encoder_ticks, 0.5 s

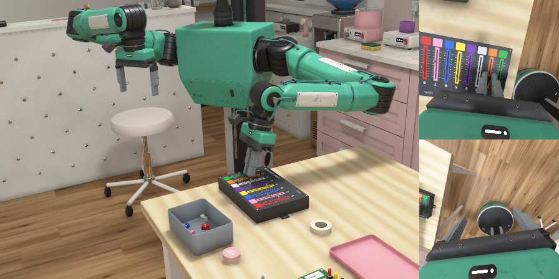R joints 113 16 -91 85 -69 97 -110, 577 -2 1047, 0 0 -100, 0 -100 0, 110. L joints 68 65 -62 106 82 -84 2, 592 367 856, 22 -15 -96, -58 -81 0, 10. Torso joints 497. Camera 1659 914 1414, -79 -50 -36, -51 86 -6
3329,2229,1008,3013,1265,3148,795,110,2817,2792,1347,3256,2983,1092,2074,10,497

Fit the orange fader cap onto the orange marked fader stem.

3330,2228,1008,3012,1266,3148,795,110,2815,2791,1346,3254,2984,1089,2074,0,497
